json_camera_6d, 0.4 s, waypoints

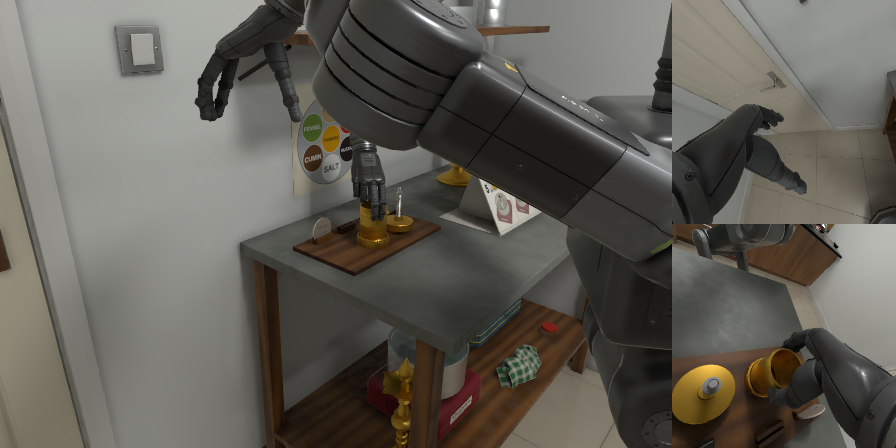R 92 -35 1210, 1 92 38, 12 38 -92, 59, tips 16 11 124, 24 85 125, 6 86 125, -10 43 56, -22 41 51. L -111 -154 685, 0 92 38, 97 9 -23, 96, tips 15 12 123, 21 -106 124, 4 -106 125, -13 -107 122, -28 -104 102. Base. Camera 530, 0 -92 -38
{"right": {"position": [0.092, -0.035, 1.210], "rotation": [0.993, -0.054, 0.103, 0.116, 0.378, -0.918], "gripper": 0.059, "thumb": [0.016, 0.011, 0.124], "index": [0.024, 0.085, 0.125], "middle": [0.006, 0.086, 0.125], "ring": [-0.010, 0.043, 0.056], "little": [-0.022, 0.041, 0.051]}, "left": {"position": [-0.111, -0.154, 0.685], "rotation": [0.246, -0.371, 0.895, 0.969, 0.093, -0.228], "gripper": 0.096, "thumb": [0.015, 0.012, 0.123], "index": [0.021, -0.106, 0.124], "middle": [0.004, -0.106, 0.125], "ring": [-0.013, -0.107, 0.122], "little": [-0.028, -0.104, 0.102]}, "base": [0.000, 0.000, 0.000]}

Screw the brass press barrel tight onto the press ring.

{"right": {"position": [0.094, -0.032, 1.211], "rotation": [0.732, 0.255, -0.632, -0.681, 0.282, -0.675], "gripper": 0.044, "thumb": [0.017, 0.035, 0.120], "index": [0.023, 0.072, 0.125], "middle": [0.006, 0.073, 0.123], "ring": [-0.011, 0.042, 0.056], "little": [-0.021, 0.041, 0.052]}, "left": {"position": [-0.112, -0.153, 0.685], "rotation": [0.246, -0.371, 0.895, 0.969, 0.092, -0.228], "gripper": 0.096, "thumb": [0.015, 0.012, 0.123], "index": [0.021, -0.106, 0.124], "middle": [0.004, -0.106, 0.125], "ring": [-0.013, -0.107, 0.122], "little": [-0.028, -0.104, 0.102]}, "base": [0.000, 0.000, 0.000]}
